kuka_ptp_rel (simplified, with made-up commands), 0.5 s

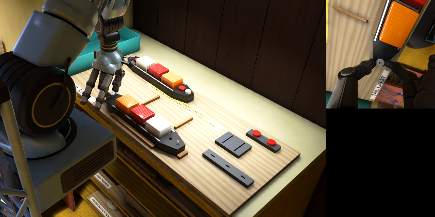R joints -4 46 33 121 -55 29 -111, 524 285 77, 1 0 -100, -98 -19 -1, 21, tips 0 -24 176, 30 124 157, 0 20 178, -30 124 157. Torso joints 637. Base. Camera -221 -559 827, 63 50 -60, 64 -76 4

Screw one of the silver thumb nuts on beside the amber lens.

PTP_REL {A1 -1.57, A2 -0.65, A3 -1.87, A4 0.01, A5 2.06, A6 -1.06, A7 6.68}
GRIP(3.7)
SET_thumb({thumb_x 0.0, thumb_y 5.5, thumb_z -2.6})
SET_index({index_x 0.0, index_y -12.3, index_z 9.5})
SET_middle({middle_x 0.0, middle_y -8.2, middle_z -3.8})
SET_ring({ring_x 0.0, ring_y -12.9, ring_z 10.4})
